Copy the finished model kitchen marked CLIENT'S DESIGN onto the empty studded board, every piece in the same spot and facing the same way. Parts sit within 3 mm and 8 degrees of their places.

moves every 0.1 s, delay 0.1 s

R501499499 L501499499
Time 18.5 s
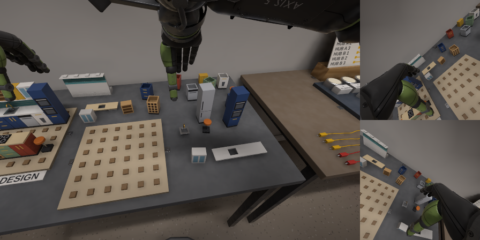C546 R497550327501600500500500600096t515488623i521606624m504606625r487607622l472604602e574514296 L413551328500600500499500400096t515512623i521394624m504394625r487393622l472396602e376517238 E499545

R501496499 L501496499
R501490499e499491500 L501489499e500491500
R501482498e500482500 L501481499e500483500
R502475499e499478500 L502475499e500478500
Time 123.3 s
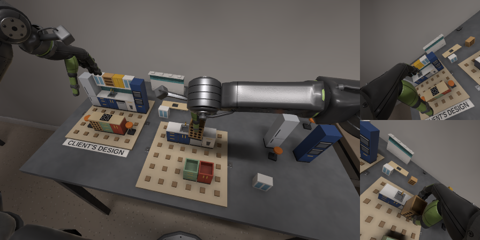C548 R514599332500600501528499596044t515517624i524575626m506576625r490542556l478542551e584545291 L430571354500600500478500403096t515512623i521394624m504394625r487393622l472396602e383567285 E512547

R468497461499496500500
R470500463
R479513473500498500500
R488529484
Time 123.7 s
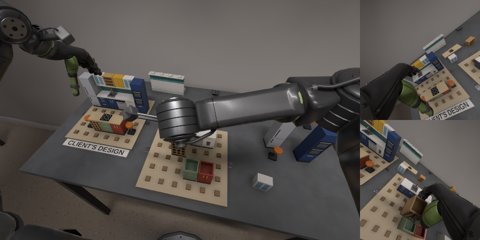C548 R500598315500600501523499597044t515517624i524575626m506576625r490542556l478542551e571543295 L430571355500600500478500403096t515512623i521394624m504394625r487393622l472396602e383567285 E512547

R495541492
R500545497
R501537499
R501526499
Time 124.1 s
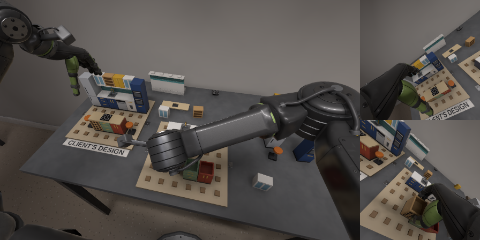C548 R496615311500600500522500598044t515517624i524575626m506576625r490542556l478542551e567552296 L430571355500600500478500403096t515512623i521394624m504394625r487393622l472396602e383567285 E512547

R501513499
hold
hold
hold
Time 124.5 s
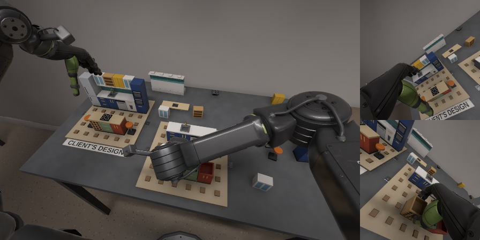C548 R496623311500600500522500598044t515517624i524575626m506576625r490542556l478542551e566556296 L430571354500600500478500403096t515512623i521394624m504394625r487393622l472396602e383567285 E512547

R502499498
R504500498
R505500498
R506500498501499499500
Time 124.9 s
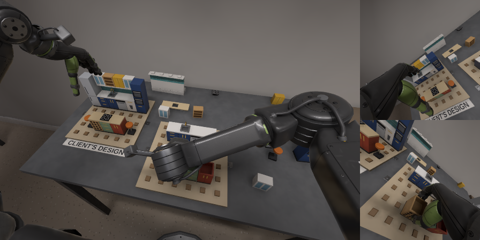C548 R497623311500600500522500598044t515517624i524575626m506576625r490542556l478542551e567556296 L430571355500600500478500403096t515512623i521394624m504394625r487393622l472396602e383567285 E512547

R505501498
R503503498e502505500
R501504498e500507500 Le500500500
R500503499
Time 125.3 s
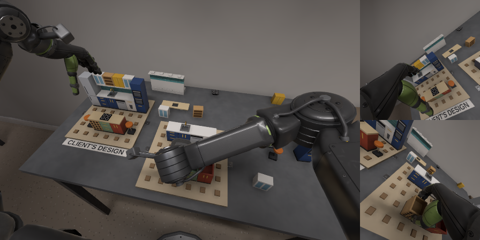C548 R499623310501600501521499598044t515517624i524575626m506576625r490542556l478542551e568556296 L430570355500600500478500403096t515512623i521394624m504394625r487393622l472396602e383566285 E512547

R500503499
R501505498
R501502499
hold
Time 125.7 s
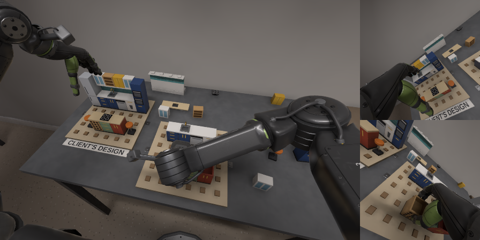C548 R499626310501600501521498598044t515517624i524575626m506575625r490542556l478542551e567558296 L430571355500600500478500403096t515512623i521394624m504394625r487393622l472396602e383567285 E512547

R501500499
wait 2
R501499499t501510498i500495499m500494498
Rt500499500i500499500m500499500
Rt500498500i500502500m500502500
Rt500497500i500505500m500505500
Rt500494500i500508500m500508500r500499502l500499501
Ri500506500r500497503l501497503
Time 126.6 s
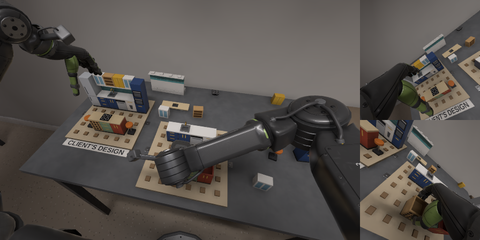C548 R499626310501600501521499598049t515514624i524578626m506578625r490542556l478542551e567558296 L430571355500600500478500403096t515512623i521394624m504394625r487393622l472396602e383567285 E512547

Rt500497500i500503500m500503500r500499506l500499504
Rr500499504l500499503
Rt500501500r500500503l500501504 Lr500502500
Rr500500502l501499504 Li501500500m501500500r500520501l501508504
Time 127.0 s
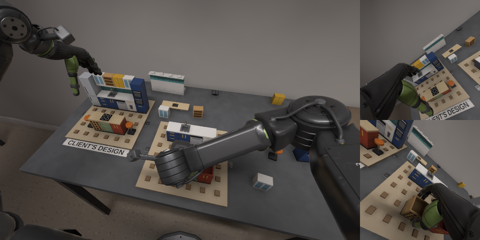C548 R499626310501600501521499598059t515510624i524583626m506584625r490540561l478540555e568558296 L430571355500600500478500403096t515512623i521394624m504394625r487393622l472396602e383567285 E512547

Rr500500502l501499504 Li502500500m502500500r501551487l503537506
Rr500500502 Li502500500r502562458l507561486
Rr500500502 Lr502542447l506554460
Rr500500502 Lr502516462l505527456
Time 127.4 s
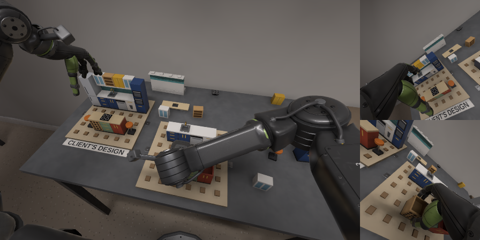C548 R499626310501600501521499598058t515510624i524583626m506583625r490540564l479539559e568558296 L430571355500600500478500403096t515512623i523395624m506394625r488445607l474435607e383567285 E512547

Lr501502486l501504474
Lr500500498l500500491
R501496499t500494500i500506500m500506500 L502497499t500495501i501507501m500506500r500499496l500499494
R501486499t500492500i500508500m500508500 L504491501t500488501i501514501m500512500
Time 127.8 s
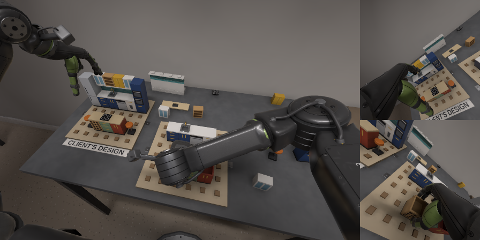C548 R499626310501600501521499598058t515510624i524583626m506583625r490540566l479539559e568558296 L430571355500600500478500403096t515512623i523394624m506394625r490461570l479461564e383567285 E512547

R504474499 L509487504t500492501i500509501m500512500
R512463499t500496500 L519496512t500494500i500504500m500505500
R522458499 L529509520t500499500
R533461499 L535518524t500491501i500505500m500503500r500500499
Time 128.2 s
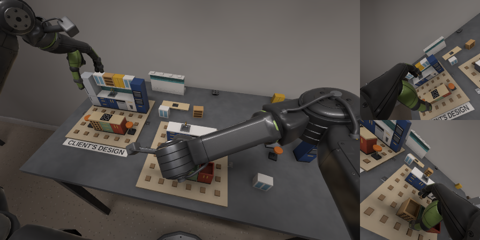C548 R501616311501600501521498598074t515503624i524591626m507591625r490540566l479539559e571552296 L434568358500600500478500403082t515502624i524406626m506406625r490460566l479461559e388567291 E512547

R541467499 L538523525t500497500i500502500m500503500r499500500
R546473499 L538525526t500490501i500503501m500505500r500500499l500500499
R548478499 L536526525t500502500i500499500m501500500r500500501l500500501
R550481499 L536526525t500502500l500500501
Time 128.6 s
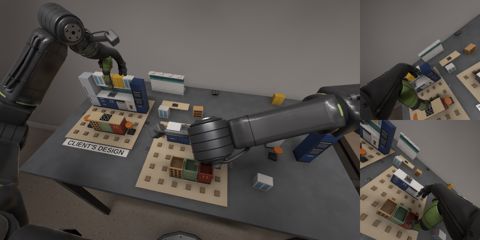C548 R517601310501600501521499598075t515502624i524591626m507591625r490540566l479539559e589542289 L450578369501600499478499403072t515496625i524409626m506409625r490460566l479461559e399573301 E512547

R550484499 L536526525501500501500t500504499m500499500
R551484500 L537526526
R551485500 L536526526
R551485499500501501500 L536527526
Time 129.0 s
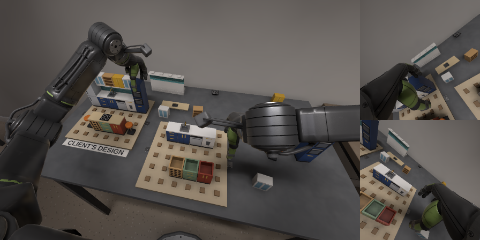C548 R539594311501600501521499598075t515502624i524591626m507591625r490540566l479539559e610539273 L466590380500600499478499403075t515498624i524408626m506408625r490460566l478461560e413578309 E512547

R551484499 L536527525
R551484500 L535528524
R551484500 L533531524
R550485500 L529535523
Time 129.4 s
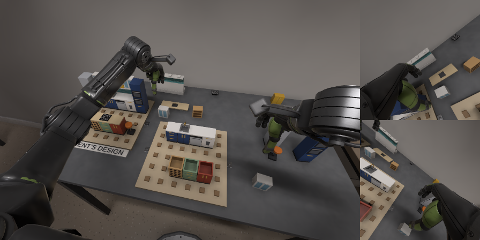C548 R562587311500600501522499598075t515502624i524591626m507591625r490540566l479539559e626541250 L482603392500600499477499403075t515498624i524408626m506408625r490460566l478461560e428580314 E512547

R549485500 L526537520
R549484499 L520541516
R549484499 L514543511502500500500
R549484500 L506537505
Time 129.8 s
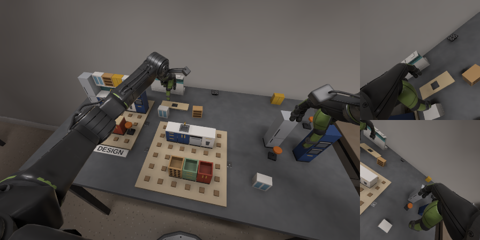C548 R584581311500600500522500598075t515502624i524591626m507591625r490540566l479539559e632544230 L494619401500600499477499403075t515498624i524408626m506408625r490460566l478461560e443582316 E512547

R549484500 L501527502
R547484500 L498514500
R545486500
R536488499
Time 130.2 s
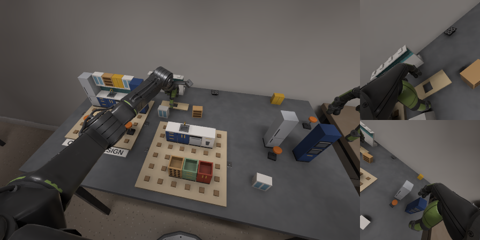C548 R606575311499600500522500598075t515502624i524591626m507591625r490540566l479539559e633547219 L497632403500600500477500403075t515498624i524408626m506408625r490460566l478461560e448585315 E512547

R525492499
R512495499
hold
hold
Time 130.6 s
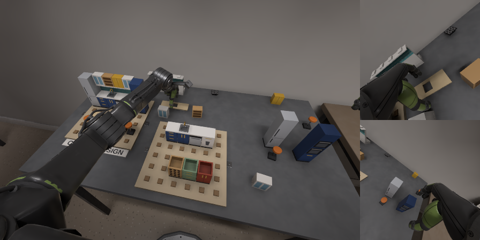C548 R618571311499600500522500598075t515502624i524591626m507591625r490540566l479539559e633548216 L497632403500600500477500403075t515498624i524408626m506408625r490460566l478461560e448585315 E512547

hold
hold
hold
R498498500 L498499499
R497498500
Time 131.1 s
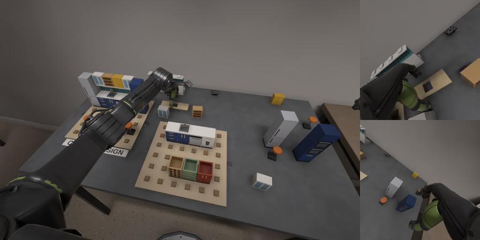C548 R618571311500600500522500598075t515502624i524591626m507591625r490540566l479539559e633548216 L497632403500600500477500403075t515498624i524408626m506408625r490460566l478461560e448585315 E512547

hold
L498499499
hold
hold
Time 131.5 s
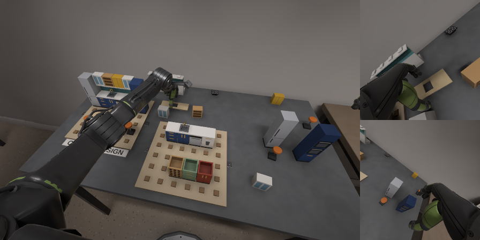C548 R618571311500600500522500598075t515502624i524591626m507591625r490540566l479539559e633547217 L496632403500600500477500403075t515498624i524408626m506408625r490460566l478461560e448585315 E512547

L503500500t500494500i500504500m500505500
L505502501501501499500
L504505500i500504500m500505500
L500509499t500497500i500501500m500501500
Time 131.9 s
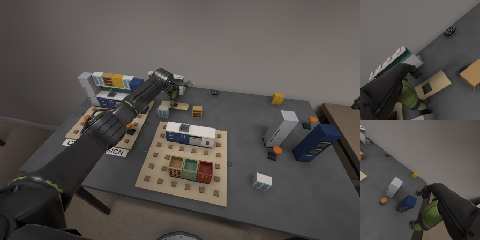C548 R618571311500600500522500598075t515502624i524591626m507591625r490540566l479539559e633547217 L498633403501600501477501403066t515493624i524412626m506412625r490460566l478461560e449585315 E512547

L499511499t500491500i500504500m500504500r500500498l501500498
L498511498t500497500i500501500m500501500r500500499l501500499
L499508498t500502500i500501500
L499505499r500500501l500500501
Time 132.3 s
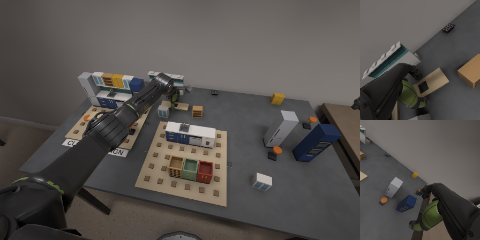C548 R618571311500600500522500598075t515502624i524591626m507591625r490540566l479539559e633547217 L498638403501600501477501403058t515488624i524414626m506415625r490460565l479461559e450587314 E512547

hold
hold
hold
Lt500487500i500511500m500512500
hold
